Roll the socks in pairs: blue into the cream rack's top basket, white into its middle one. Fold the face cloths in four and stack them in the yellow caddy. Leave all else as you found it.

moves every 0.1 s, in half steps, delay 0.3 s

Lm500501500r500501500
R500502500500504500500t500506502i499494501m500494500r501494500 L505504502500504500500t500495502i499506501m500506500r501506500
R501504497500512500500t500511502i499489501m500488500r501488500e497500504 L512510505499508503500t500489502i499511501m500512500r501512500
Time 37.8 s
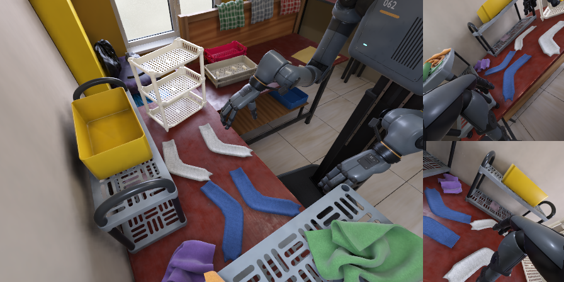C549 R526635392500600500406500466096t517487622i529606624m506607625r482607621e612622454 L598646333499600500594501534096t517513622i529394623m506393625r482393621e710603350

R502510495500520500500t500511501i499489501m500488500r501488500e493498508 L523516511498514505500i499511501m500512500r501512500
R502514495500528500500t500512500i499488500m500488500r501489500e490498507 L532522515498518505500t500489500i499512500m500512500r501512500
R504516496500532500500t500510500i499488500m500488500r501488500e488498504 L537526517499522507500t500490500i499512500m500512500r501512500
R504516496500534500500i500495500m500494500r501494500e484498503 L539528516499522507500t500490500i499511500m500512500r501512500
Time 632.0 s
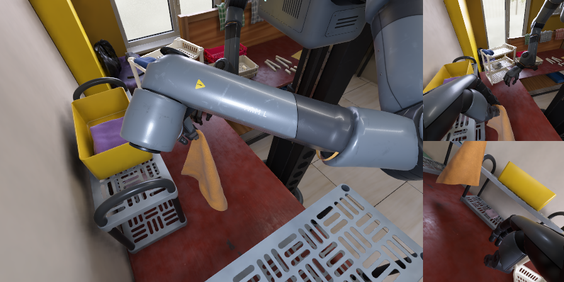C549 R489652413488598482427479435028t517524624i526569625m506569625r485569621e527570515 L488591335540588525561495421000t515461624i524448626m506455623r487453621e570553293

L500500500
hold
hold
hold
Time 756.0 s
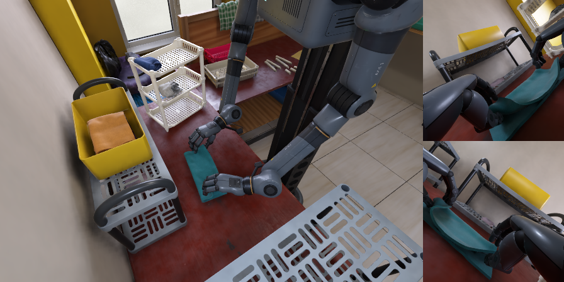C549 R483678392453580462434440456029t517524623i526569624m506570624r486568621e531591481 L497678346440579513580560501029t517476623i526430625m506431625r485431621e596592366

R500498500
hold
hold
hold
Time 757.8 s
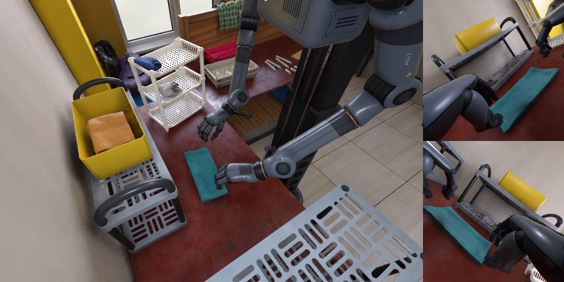C549 R494668402464587468429451449028t517525624i526569625m506569625r485569621e542584500 L510667348462593504593537505029t517476623i526431625m506430625r485431621e620582362

R495484513505500493500 L490476507496496473500
R495484516505500493500 L491478509496496473500
R495484516504498494500 L490478512495496471500
R495482516504498494500 L489476514495496471500
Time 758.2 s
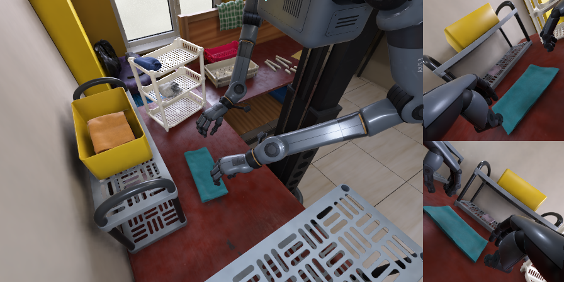C549 R493664405469590471426458447028t517525624i526569625m506569625r485569621e547582503 L508661350481598499598519508029t517476623i526431625m506430625r485431621e619579339

R495482516505500493500 L488476517495498471500
R494478519507498492500 L484478521496500473500e445518478
R492476520509498491500 L478480527495502476500e441522489
R491478518506498490500 L474486528494512483500
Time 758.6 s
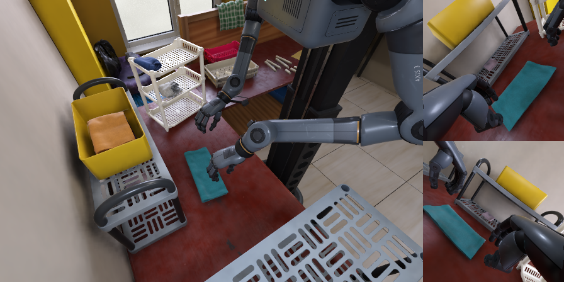C549 R492661408473593474425463445028t517525624i526569625m506569625r485569621e549580506 L507657352498600496599502511029t517476623i526431625m506430625r485431621e613580331

R491482513506496490500e488486517 L473492527496522491500
R494486510e483488515 L476496523498526496500
R496490506504498496500e482492513 L478498520499528498500
R496492506e481494512 L480498514500528500500
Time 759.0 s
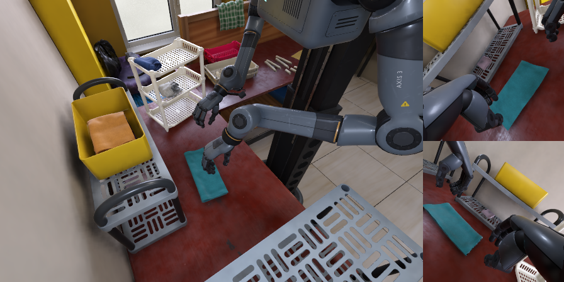C549 R491656412480596478424471442028t517525624i526569625m506569625r485569621e552577509 L503653357515598492599485508029t517476623i526431625m506430625r485431621e601584328

R497494504504498498500e482494509 L482498513500528500500
R497496504 L482498513500528500500
R495494503501500497500 L484498512500528500500
R495494503501500497500 L484498512500528500500
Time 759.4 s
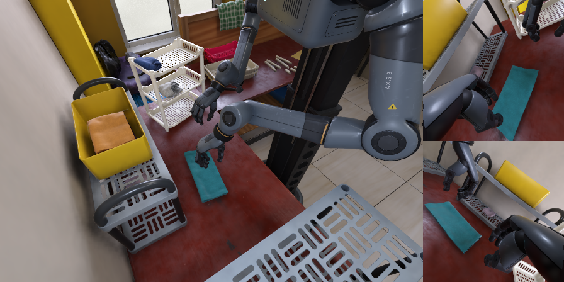C549 R490654414484597481424476440028t517525624i526569625m506569625r485569621e547575513 L498653361515598486598484485029t517476623i526431625m506430625r485431621e592583323

R496496502502498499500 L484500512500526500500
R498498501502498499500 L483500511500526500500
L486498512500528500500
R497498499 L486498512500528500500
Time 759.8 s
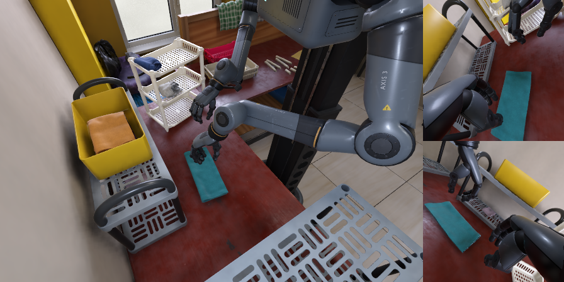C549 R489653415486597482424478439028t517525624i526569625m506569625r485569621e545574513 L495652364512598483593483467029t517476623i526431625m506430625r485431621e587582320

R496498500500498500500 L486500512500526500500
L487500511500522500500
L490498507500516500500
hold
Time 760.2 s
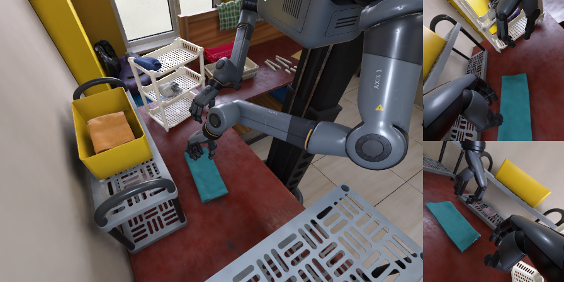C549 R489652415487598483424479438028t517525624i526569625m506569625r485569621e544574514 L491652366508598481584483449029t517476623i526431625m506430625r485431621e581580316

hold
hold
L500502500503506501500t500505500i501495500m500495500r500494500
L499506498504510500500t500511500i501489500m500489500r499489500
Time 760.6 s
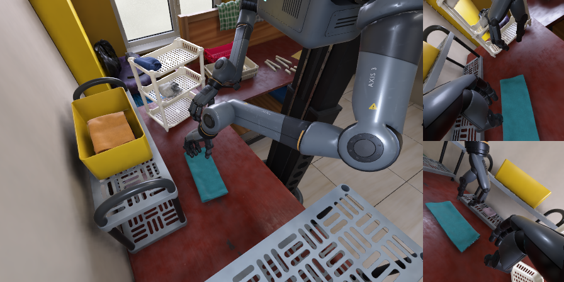C549 R488652415487598483425479438028t517525624i526569625m506569625r485569621e543574514 L489652367506598480578483439029t517476623i526431625m506430625r485431621e576579314

L501510497505514502500t500516500i501484500m500484500r499486501
L501514497507518501500r499488500
L501516497509522500500
L501518497509522500500
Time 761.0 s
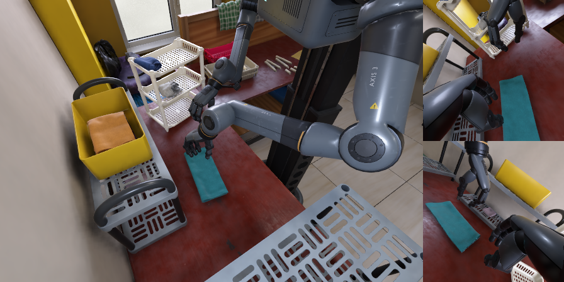C549 R488652415487598483425479438028t517525624i526569625m506569625r485569621e543574514 L489653367505598481575484435042t517482624i526424625m506423625r485423621e576578312

L502524499509522500500
L502526499509520500500
L499528498510520502500
L499534498510520502500
